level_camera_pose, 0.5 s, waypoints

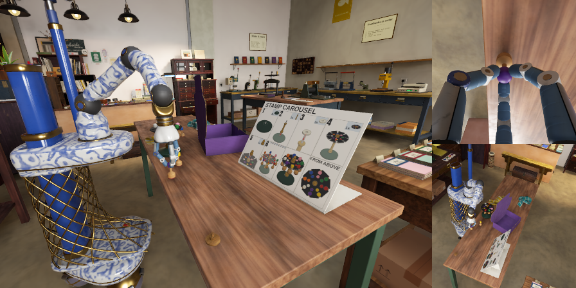R -187 300 695, 0 100 0, 100 0 0, 16, tips 0 -15 146, 14 8 146, -15 8 146. Base. Camera 1191, -1 32 95, 100 4 0
R453575424500600500600500500016t500500500i500500500m500500500 B500500500

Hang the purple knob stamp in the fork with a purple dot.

R423557459500600500600500498002t500508496i490494495m510494494
